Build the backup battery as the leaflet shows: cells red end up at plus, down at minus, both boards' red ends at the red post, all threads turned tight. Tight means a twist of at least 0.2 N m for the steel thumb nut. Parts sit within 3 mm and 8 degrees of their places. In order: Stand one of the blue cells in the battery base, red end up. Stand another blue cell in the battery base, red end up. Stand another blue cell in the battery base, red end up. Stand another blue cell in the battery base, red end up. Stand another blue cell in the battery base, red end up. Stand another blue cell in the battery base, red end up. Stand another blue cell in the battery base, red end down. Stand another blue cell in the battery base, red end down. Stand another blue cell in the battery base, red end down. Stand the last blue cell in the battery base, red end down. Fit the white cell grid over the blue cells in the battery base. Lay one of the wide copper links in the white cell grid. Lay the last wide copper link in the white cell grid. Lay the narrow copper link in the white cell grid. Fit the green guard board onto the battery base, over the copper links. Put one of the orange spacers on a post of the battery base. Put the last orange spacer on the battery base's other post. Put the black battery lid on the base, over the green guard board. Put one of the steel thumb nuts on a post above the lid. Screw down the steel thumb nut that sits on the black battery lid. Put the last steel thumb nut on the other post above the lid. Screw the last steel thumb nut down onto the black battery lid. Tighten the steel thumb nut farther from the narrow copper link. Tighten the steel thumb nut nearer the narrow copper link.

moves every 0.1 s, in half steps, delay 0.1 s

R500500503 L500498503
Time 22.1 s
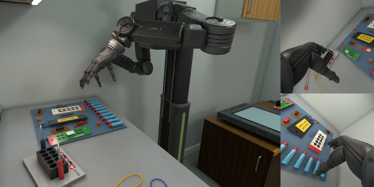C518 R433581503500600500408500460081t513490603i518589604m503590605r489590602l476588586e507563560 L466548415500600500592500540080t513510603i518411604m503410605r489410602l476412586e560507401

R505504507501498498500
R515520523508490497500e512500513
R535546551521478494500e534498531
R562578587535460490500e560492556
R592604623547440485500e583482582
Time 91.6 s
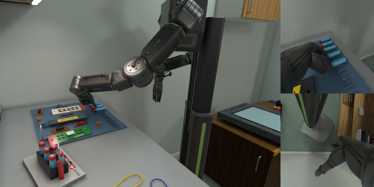C518 R535611567501580560495560420081t513490603i518589604m503590605r489590602l476588586e600533574 L442602482542586528555500417015t512480605i513441605m505463562r491466555l482467550e500542426

L503532500
hold
hold
hold
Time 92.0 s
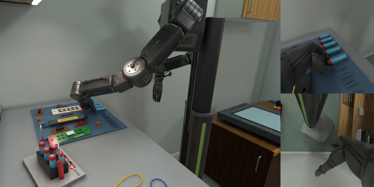C518 R535611567501580560495560420081t513490603i518589604m503590605r489590602l476588586e600533574 L442607482542586528555500417016t512481605i513441605m505463562r491466555l482467550e500544429

hold
L500500500t500496500i500503500
L500502500t500494500i500505500
Li500505500
Lt500495500i500505500
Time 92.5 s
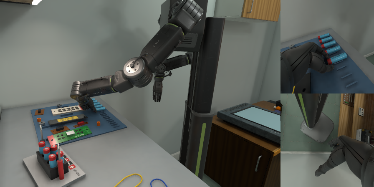C518 R535611567501580560495560420081t513490603i518589604m503590605r489590602l476588586e599533574 L442607482542586528555500417011t513477605i513444606m505463562r491466555l482467550e500544429

Lt500496500i500505500
Lt500496500i500506500
Lt500498499i500504499
Lt500493498i501508497m500500499r500500499l500500499
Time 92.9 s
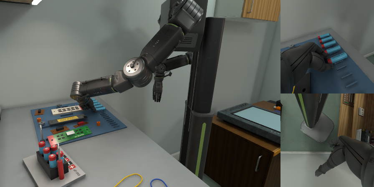C518 R535611567501580560495560420081t513490603i518589604m503590605r489590602l476588586e599533574 L441607482542586528555500417007t513474605i513447606m505463562r491466555l482467550e500544430

Lt501488496i502512495m500500497r500500497l500500498
L503494500t501486496i502512496l501500498
L501470496499500502500i502512496m500500497l501500498
L500442487496500505500m500500497r500500498l501499498
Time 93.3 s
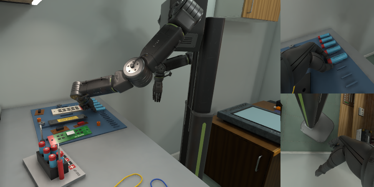C518 R535611567501580560495560420081t513490603i518589604m503590605r489590602l476588586e599533574 L442607482542587528555500417006t512474604i513448605m505463560r491466553l482467548e500544429

L499420465491496513500r500500498
L498412441485494524500m500500497r500500498l500500498e532472404
L498418419480492530500e540464395
L496426407476490535500m500500498r500500498l500500498
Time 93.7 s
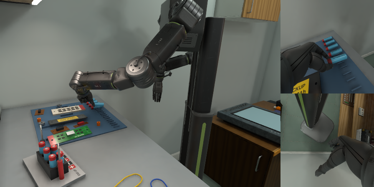C518 R535611567501580560495560420081t513490603i518589604m503590605r489590602l476588586e599533574 L440595476534591523557499418006t512474604i513448605m505463556r492466551l482466546e503541420

L496434400474490536500m500500498r500499498
L495438398473490538500
L493440397470490538500m500500498r500499498l500499498
L492440398470490538500
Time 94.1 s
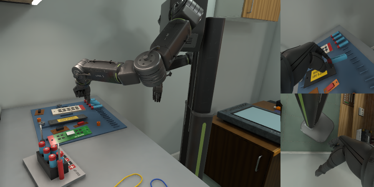C518 R535611567501580560495560420081t513490603i518589604m503590605r489590602l476588586e599533574 L439585460513599510562500422006t512474604i513448605m505463554r492465549l482466544e510535404

L492440398469490536500
L494440400469490536500
L492442398467490535500
L492444398467490535500m500499499r500499499
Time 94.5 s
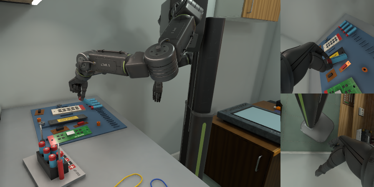C518 R535611567501580560495560420081t513490603i518589604m503590605r489590602l476588586e599533574 L437576442493599493567500425005t512474604i513448605m505463553r492465547l482465543e518527393

L492448398467490532500
L491452400466488534500
L491458400466488534500
L491464400466488534500
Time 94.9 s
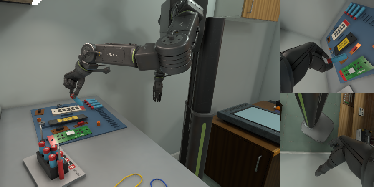C518 R535611567501580560495560420081t513490603i518589604m503590605r489590602l476588586e600533574 L435567425475593474571499430006t512474604i513448605m505462552r492464547l482465543e525520386

L491472400464490533500
L491478400463490531500
L491488400463490531500
L491494400463488531500
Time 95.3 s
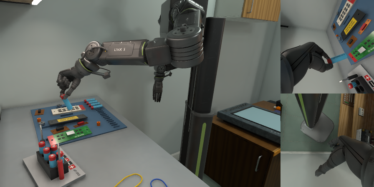C518 R536611567501580560495560420081t513490603i518589604m503590605r489590602l476588586e600533574 L433563410463583457575499434006t512474604i513448605m505462552r492464547l482465543e532514382

L491500400463488531500
L490508402461488530500
L489534411464490527500
L491560427471492522500
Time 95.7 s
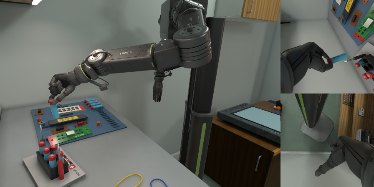C518 R536611567501580560495560420081t513490603i518589604m503590605r489590602l476588586e600533574 L431562391453562438580499439006t512474604i513448605m505462552r492464547l482465543e537514381

L496576452480494514500
L499574473488496508500
L502554491
hold
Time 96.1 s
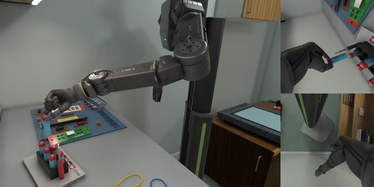C518 R536611567501580560495560420081t513490603i518589604m503590605r489590602l476588586e600533574 L430572382450552430581499442006t512474604i513448605m505462552r492464547l482465543e539524385

hold
hold
hold
hold
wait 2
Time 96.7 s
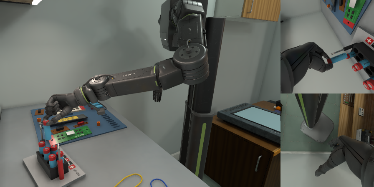C518 R536611567501580560495560420081t513490603i518589604m503590605r489590602l476588586e600533574 L430575382450550429582499442006t512474604i513448605m505462552r492464547l482465543e539527387

L499496504
hold
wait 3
L502504501502500501500
L502514501503500503500t502486495
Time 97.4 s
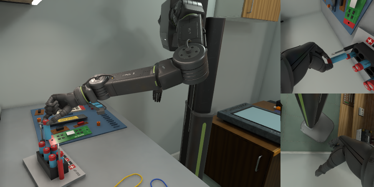C518 R536611567501580560495560420081t513490603i518589604m503590605r489590602l476588586e600533574 L430575382450550429582499442006t512474604i513448605m505462552r492464547l482465543e539527387

L502530501
L503544503
L502544501
L502536501
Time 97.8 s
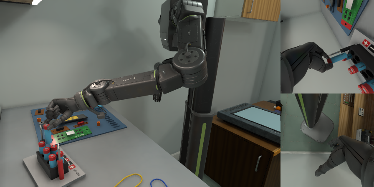C518 R536611567501580560495560420081t513490603i518589604m503590605r489590602l476588586e600533574 L430580382450551430582501442006t513473604i513448605m505462552r492464547l482465543e539530389

L500526503
L502520504
L502516504
L502514501
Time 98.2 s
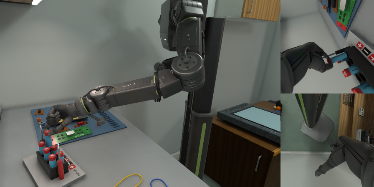C518 R536611567501580560495560420081t513490603i518589604m503590605r489590602l476588586e600533574 L430585382450551430582501442006t513473604i513448605m505462552r492464547l482465543e539534392

L502508501
hold
hold
hold
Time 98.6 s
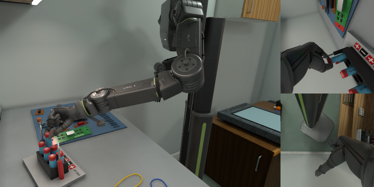C518 R536611567501580560495560420081t513490603i518589604m503590605r489590602l476588586e600533574 L430587382450551430582501442006t513473604i513448605m505462552r492464547l482465543e539535393

L500510503t501491497i502509497
L500520503t500497499i500503499
L500526503t500501500i500499500
L502522501t500501500
L502516501t500502500i500498500
